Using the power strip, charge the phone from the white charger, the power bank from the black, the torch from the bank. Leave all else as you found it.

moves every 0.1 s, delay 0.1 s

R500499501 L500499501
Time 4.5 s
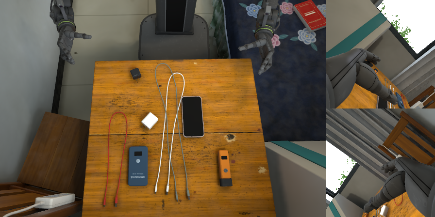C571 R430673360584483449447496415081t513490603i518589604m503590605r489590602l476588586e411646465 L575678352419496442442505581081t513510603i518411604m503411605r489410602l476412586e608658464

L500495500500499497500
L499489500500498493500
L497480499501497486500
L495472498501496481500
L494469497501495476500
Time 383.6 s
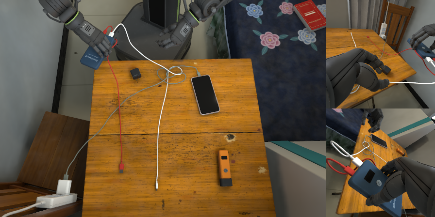C571 R444685367499600495591499458063t514500605i517576606m502575605r489575602l477570592e386651441 L498689379423562515515495599021t512477604i520444606m505444605r492467555l482467550e595640436

B519486551
B522484558
B524483565
B526482571
B528480575
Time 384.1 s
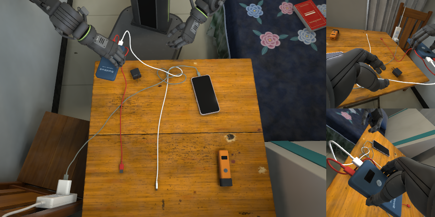C571 R457685356500600495597499477063t514500605i517576606m502575605r489575602l477570592e386651416 L508689378421562499495495600021t512477604i520444606m505444605r492467555l482467550e591640453

B529479577
B530479579
B530480580
B530480579
B529480577
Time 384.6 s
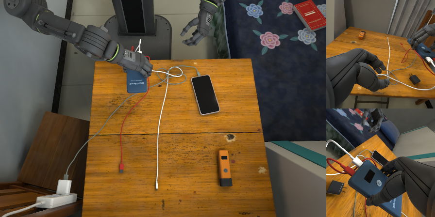C571 R480685344502600495600499507063t514500605i517576606m502575605r489575602l477570592e394651381 L522689381425562476466495594021t512477604i520444606m505444605r492467555l482467550e580640477

B528480573
B526481568
B523483563
B521485557
B518487549
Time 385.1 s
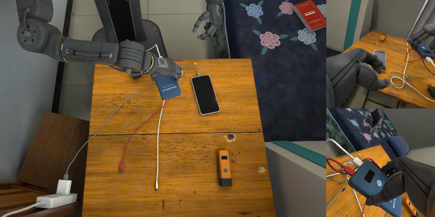C571 R503685340503600496594499533063t514500605i517576606m502575605r489575602l477570592e411651352 L534689386434562457442495582021t512477604i520444606m505444605r492467555l482467550e563640494

B515489540
B511492530
B508494521
B504497511
hold
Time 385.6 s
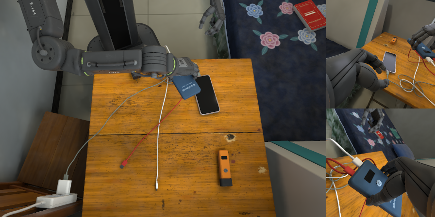C571 R516685340503600496589499546063t514500605i517576606m502575605r489575602l477570592e422651339 L539689390441562448431495573021t512477604i520444606m505444605r492467555l482467550e554640501

hold
R492499499500501500500 L500499498500502495500
R484500496500503500500 L500498493500504490500e501510495
R475502493500504500500 L501498488500507483500e502516492
R468502492500505500500 L501497485501510478500e505517488
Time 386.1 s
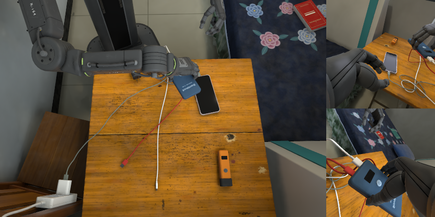C571 R515686340503600496589499546063t514500605i517576606m502575605r489575602l477570592e421652339 L540689390443564449432498573021t512477604i520444606m505444605r492467555l482467550e553641501

R461503491500506500500 L502497483501512474500
R456503489500507500500 L502497482501513472500
R452505487500508500500 L502497481501513470500
R450504487500509500500 L502497480500514469500
R449505487500509500500 L502497481500515469500
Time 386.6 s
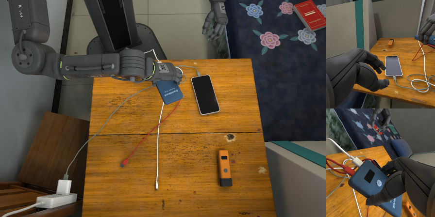C571 R502687336503600496592499539063t514500605i517576606m502575605r489575602l477570592e405654337 L541689384458580457445516582021t512477604i520444606m505444605r492467555l482467550e557645494

R449505487500509500500 L503498482500516470500
R449505487500509500500 L503498483500517471500
R449504486500509500500 L503498484500518472500
R450505485500508500500 L503498486500520473500
R451507483500509500500 L504499487501520474500
